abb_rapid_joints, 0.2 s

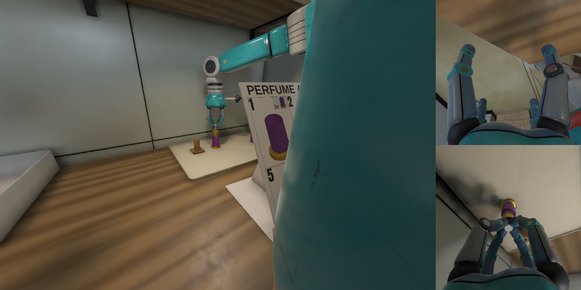R joints 57 89 -70 79 -80 75 106, 432 -587 103, 0 0 -100, 23 97 0, 9, tips 0 -10 123, 11 0 122, 0 12 123, -11 0 123. L joints 82 43 -68 123 -89 93 6, 335 105 165, 0 0 -100, 0 -100 0, 126, tips 0 73 123, 73 0 123, 0 -73 123, -73 0 123. Torso joints 483. Base. Head -60 23. Camera 123 -80 263, 47 -79 -39, -86 -51 0
T_ROB_R: MoveAbsJ [57.2,88.8,-69.7,79.3,-80.0,75.1,105.9], vmax, fine, tool0;
T_ROB_R: g_MoveTo 8.7;
T_ROB_R: Set_thumb [0.0,-10.5,122.6];
T_ROB_R: Set_index [11.1,0.0,122.5];
T_ROB_R: Set_middle [0.0,11.6,122.9];
T_ROB_R: Set_ring [-11.0,0.0,122.6];
T_ROB_L: MoveAbsJ [81.8,43.1,-67.9,122.9,-89.0,92.5,5.9], vmax, fine, tool0;
T_ROB_L: g_MoveTo 126.1;
T_ROB_L: Set_thumb [0.0,72.7,123.1];
T_ROB_L: Set_index [72.8,0.0,123.1];
T_ROB_L: Set_middle [0.0,-72.8,123.1];
T_ROB_L: Set_ring [-72.8,0.0,123.1];
Set_torso [482.9];
Set_base [0.0,0.0,0.0];
Set_head [-59.6,22.9];

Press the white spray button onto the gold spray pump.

T_ROB_R: MoveAbsJ [57.0,88.7,-69.7,79.1,-80.1,74.9,105.8], vmax, fine, tool0;
T_ROB_R: g_MoveTo 0.0;
T_ROB_R: Set_thumb [0.0,5.2,112.9];
T_ROB_R: Set_index [-12.0,0.0,107.4];
T_ROB_R: Set_middle [0.0,-11.4,107.9];
T_ROB_R: Set_ring [11.8,0.0,107.8];
Set_base [-0.2,0.0,0.0];
Set_head [-59.5,22.9];
